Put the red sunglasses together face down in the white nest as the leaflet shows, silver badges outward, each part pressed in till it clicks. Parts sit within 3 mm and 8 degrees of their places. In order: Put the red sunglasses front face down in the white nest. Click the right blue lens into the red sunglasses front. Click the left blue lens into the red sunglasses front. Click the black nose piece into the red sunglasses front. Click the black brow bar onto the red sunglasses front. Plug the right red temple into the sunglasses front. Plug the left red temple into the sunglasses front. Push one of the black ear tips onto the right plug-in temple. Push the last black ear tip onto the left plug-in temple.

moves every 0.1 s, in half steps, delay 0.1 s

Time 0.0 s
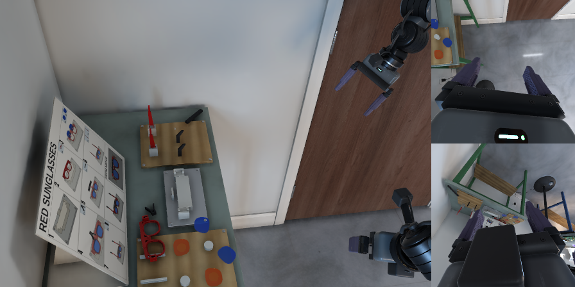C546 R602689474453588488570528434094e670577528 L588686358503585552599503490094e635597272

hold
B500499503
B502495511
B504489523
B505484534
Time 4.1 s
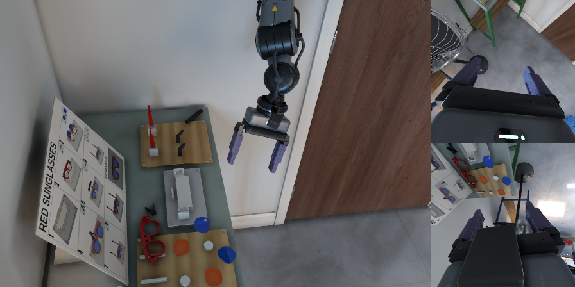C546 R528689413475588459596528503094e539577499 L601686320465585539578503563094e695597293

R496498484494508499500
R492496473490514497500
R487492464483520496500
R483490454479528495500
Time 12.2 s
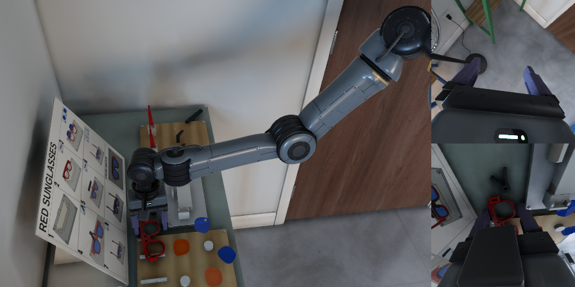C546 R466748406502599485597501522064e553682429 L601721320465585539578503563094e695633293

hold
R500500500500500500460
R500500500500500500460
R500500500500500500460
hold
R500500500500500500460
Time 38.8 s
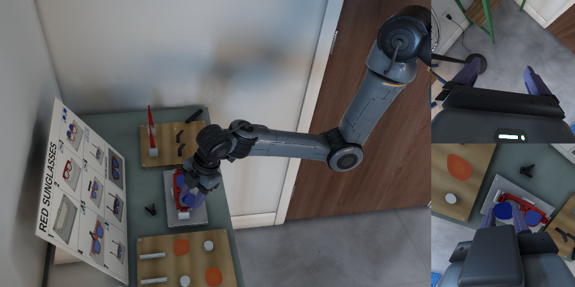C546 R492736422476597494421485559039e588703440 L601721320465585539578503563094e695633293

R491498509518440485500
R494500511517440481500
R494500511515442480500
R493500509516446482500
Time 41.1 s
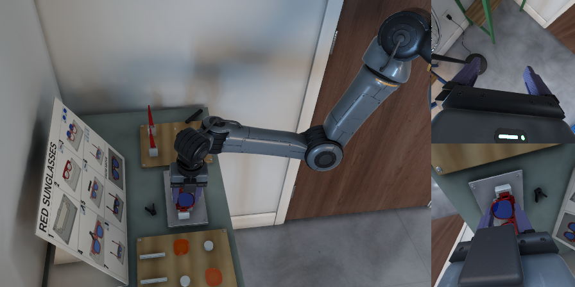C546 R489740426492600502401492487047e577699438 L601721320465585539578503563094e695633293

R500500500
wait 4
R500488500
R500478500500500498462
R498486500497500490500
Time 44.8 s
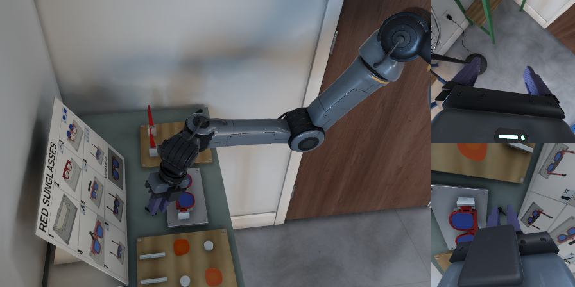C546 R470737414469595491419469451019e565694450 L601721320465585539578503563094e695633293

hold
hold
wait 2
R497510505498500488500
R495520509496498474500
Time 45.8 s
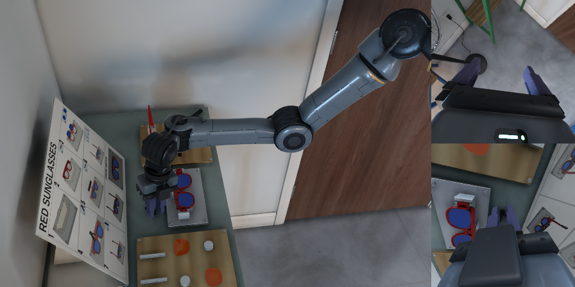C546 R468744416499599486415492448019e549681442 L601721320465585539578503563094e695633293

R503526504497498482500
R503522504501500492500
R500514502
R500504500500500500500
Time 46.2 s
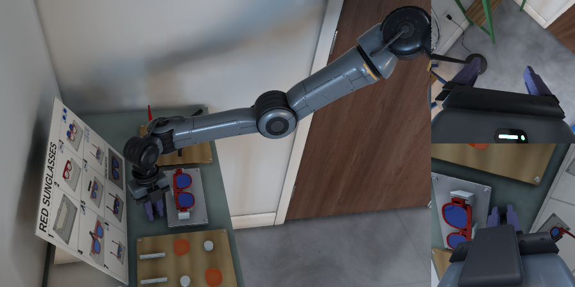C546 R468748417511598485415501447019e543675443 L601721320465585539578503563094e695633293

hold
hold
R500500500500500500481
hold
hold
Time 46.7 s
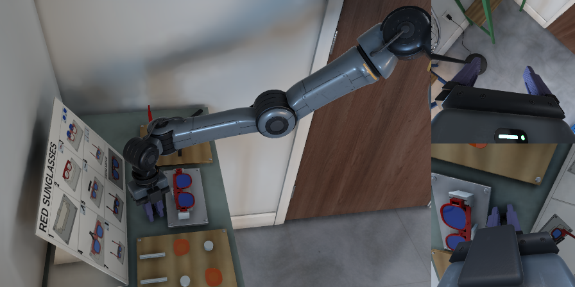C546 R468749417511598485415501447019e543675444 L601721320465585539578503563094e695633293

hold
hold
hold
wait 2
R500476500501504504500
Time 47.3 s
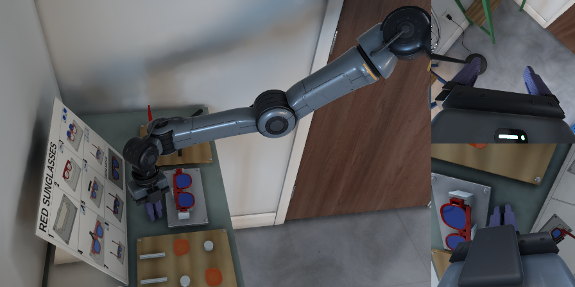C546 R468749417511598485415501447011e543675444 L601721320465585539578503563094e695633293

R502450502501510508500
R507440505503526518500
R510442511504540526500
R516456514501550524500
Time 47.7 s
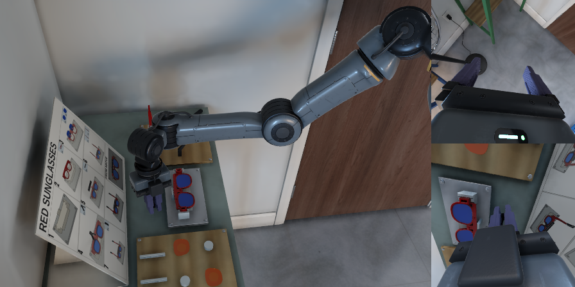C546 R468738418498599486409492460011e554685438 L601721320465585539578503563094e695633293

R514472516497556521500
R512486516494560517500
R515496518492560513500
R515500518489560510500
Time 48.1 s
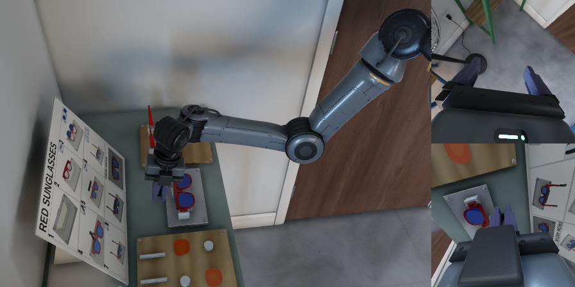C546 R472732421478597489403478502011e568695440 L601721320465585539578503563094e695633293

R515500518487562508500
R515500518486562504500
R515500518488560500500
R515500518487560496500
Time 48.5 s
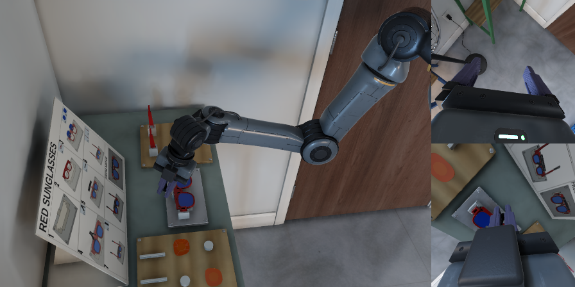C546 R475732426469595493416476548011e577699445 L601721320465585539578503563094e695633293

R515500518487560492500
R515500518484560488500
R515500518484558486500
R515506518486558486500
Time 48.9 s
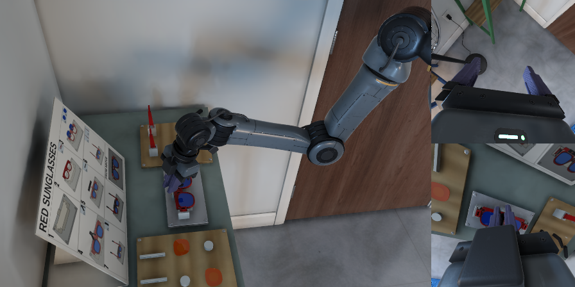C546 R478732430473596495446489583011e579700443 L601721320465585539578503563094e695633293

R512512516490556485500
R512520512494544487500
R507522509497530490500
R505514505497516496500
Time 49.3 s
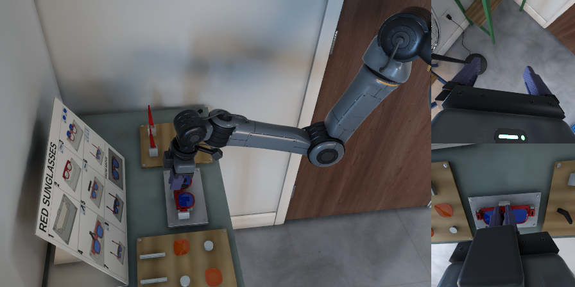C546 R481735433482598497480499598011e579700444 L601721320465585539578503563094e695633293

hold
R500502500
hold
hold
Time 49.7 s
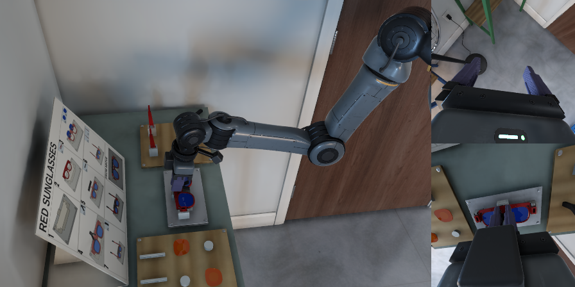C546 R482737433483598497485500599011e579700444 L601721320465585539578503563094e695633293

hold
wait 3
R500500500502502500500
R500504500
R500510500502502502500
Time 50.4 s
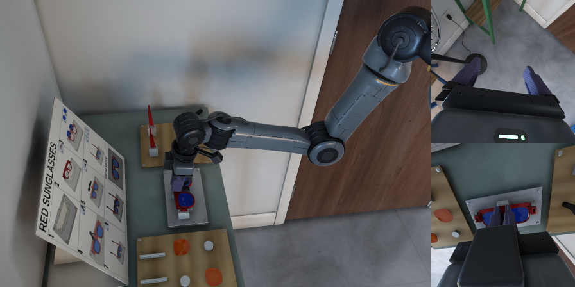C546 R482737433482598498485500599011e579700445 L601721320465585539578503563094e695633293

R500510500
R500510500
R500510500
R502510500
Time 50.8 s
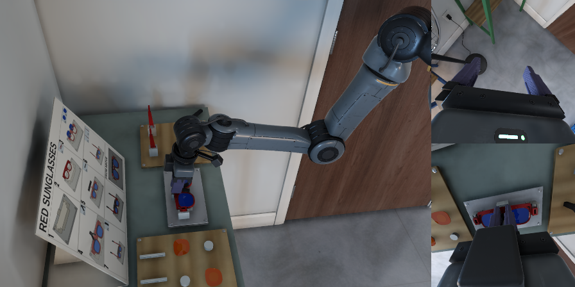C546 R481739433482598499486499599011e579700446 L601721320465585539578503563094e695633293

R502510500
R504514499
R504518499
R506522499
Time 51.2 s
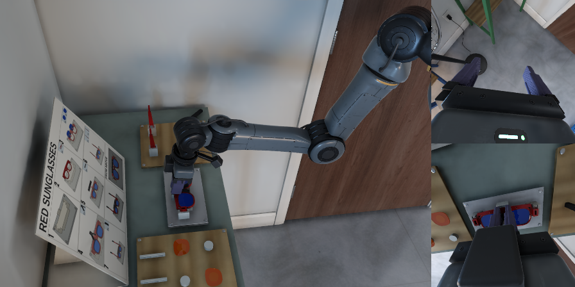C546 R481740433482598499486499599011e580700446 L601721320465585539578503563094e695632293

R506524501
R502502500
hold
hold
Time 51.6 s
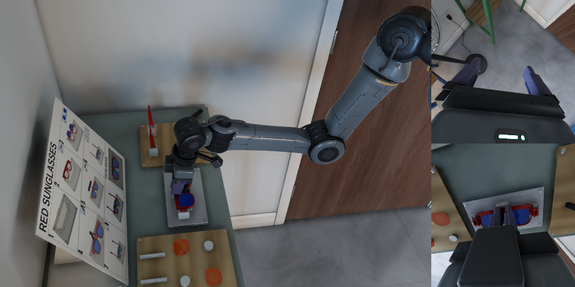C546 R482740433482598499486499599011e580701446 L601721320465585539578503563094e695633293

hold
hold
hold
R500502500502500500510
R500502500502500500507
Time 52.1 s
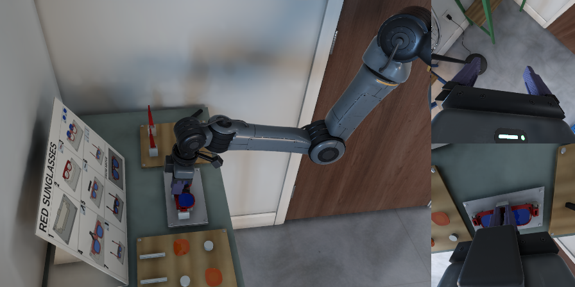C546 R482740433482598499486499599011e580701446 L601721320465585539578503563094e695633293

hold
hold
hold
hold
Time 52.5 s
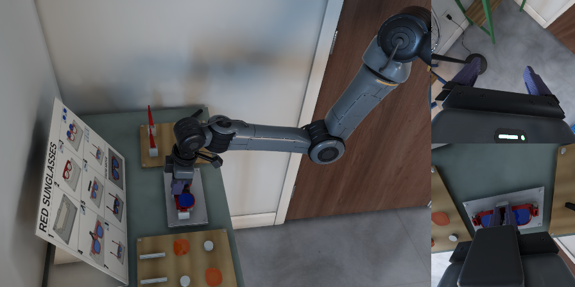C546 R482740433482598499486499599018e580701446 L601721320465585539578503563094e695633293

hold
hold
R501474504
R502452512500502502500
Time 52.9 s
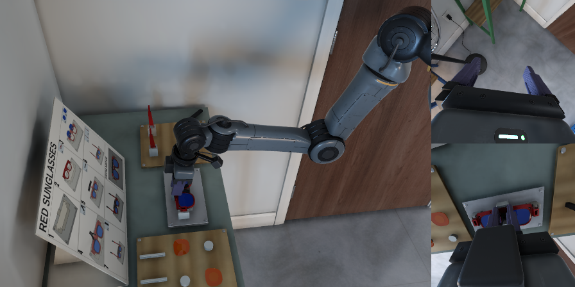C546 R482738434482598499486498599018e579700446 L601721320465585539578503563094e695633293

R503458538500510502500
R508476568500518502540
R510484594501522504540
R511488605503526506540
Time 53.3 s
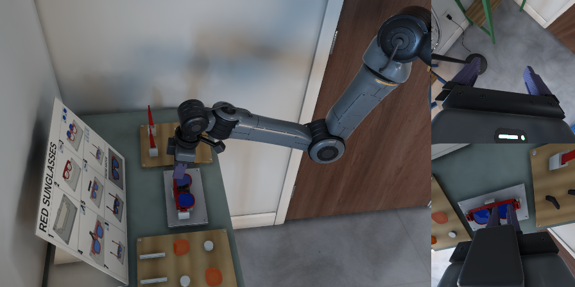C546 R483731444480598501496498600018e580701447 L601721320465585539578503563094e695633293

R512492609503528506540
R510494612501528506540
R510496612501526506540
R512498611501526508538
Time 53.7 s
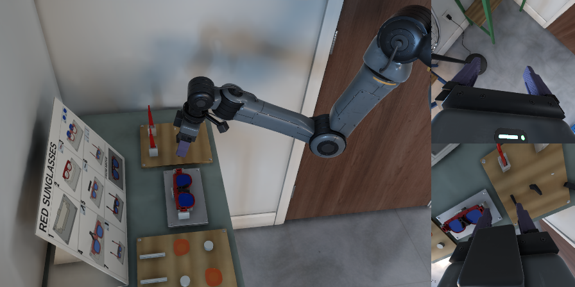C546 R485729472476597507519498598070e584702455 L601721320465585539578503563094e695633293

R512502611501528508500
R512506611501528508500
R510512610501526508500
R512518607501526508500
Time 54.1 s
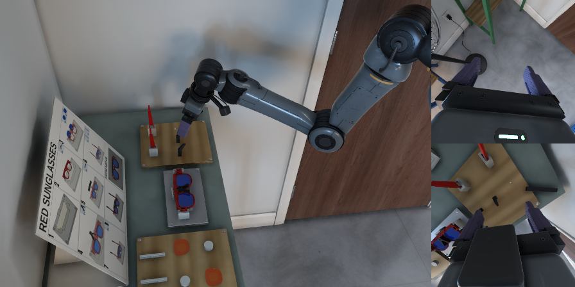C546 R488731497472595513539499592094e585702460 L601721320465585539578503563094e695633293

R511522603501524508500
R510522594501522508500
R508518570501518506500
R504512544501512504500
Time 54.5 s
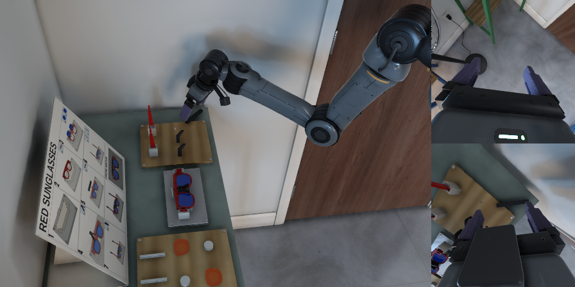C546 R490735516470594517553502585094e585701463 L601721320465585539578503563094e695633293

R501506520
hold
hold
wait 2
R500500500
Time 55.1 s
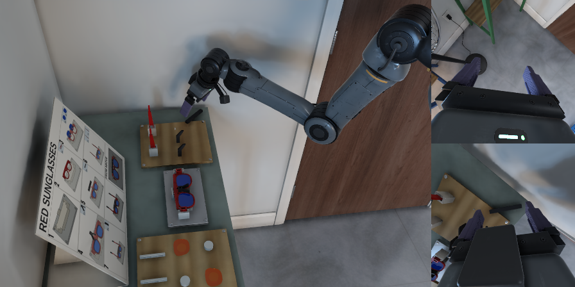C546 R490736520469593518556502583094e584701465 L601721320465585539578503563094e695633293

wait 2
R506518497489498494500
R511538494480496489500
R511540494480498489500
R509536495484498490500
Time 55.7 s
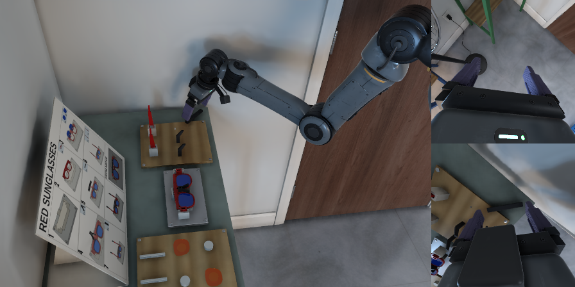C546 R492742519474596509554507584094e581700463 L601721320465585539578503563094e695633293

R506530497491498495500
R504522499496500499500
R502512500
hold
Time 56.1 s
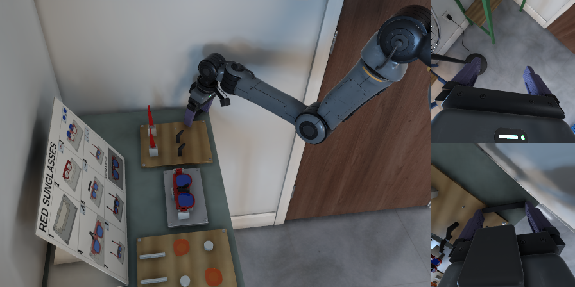C546 R493747518478597502554511583094e577699463 L601721320465585539578503563094e695633293

hold
R498500500500500500460
R498500500500500500460
R500500500500498500460
hold
